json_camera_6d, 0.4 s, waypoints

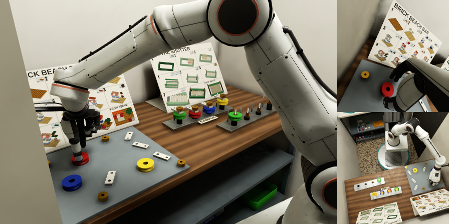R -290 120 844, 0 91 41, -28 -40 87, 64, tips 21 24 177, 34 109 178, 9 109 178, -14 58 94, -30 55 85. Base. Camera 1330, -1 -91 -41
{"arm": {"position": [-0.290, 0.120, 0.844], "rotation": [-0.959, 0.119, -0.256, -0.282, -0.397, 0.873], "gripper": 0.064, "thumb": [0.021, 0.024, 0.177], "index": [0.034, 0.109, 0.178], "middle": [0.009, 0.109, 0.178], "ring": [-0.014, 0.058, 0.094], "little": [-0.030, 0.055, 0.085]}, "base": [0.000, 0.000, 0.000]}

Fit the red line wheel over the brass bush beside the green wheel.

{"arm": {"position": [-0.290, 0.140, 0.853], "rotation": [-0.959, 0.119, -0.256, -0.282, -0.396, 0.874], "gripper": 0.064, "thumb": [0.021, 0.024, 0.177], "index": [0.034, 0.109, 0.178], "middle": [0.009, 0.109, 0.178], "ring": [-0.014, 0.058, 0.094], "little": [-0.030, 0.055, 0.085]}, "base": [0.000, 0.000, 0.000]}
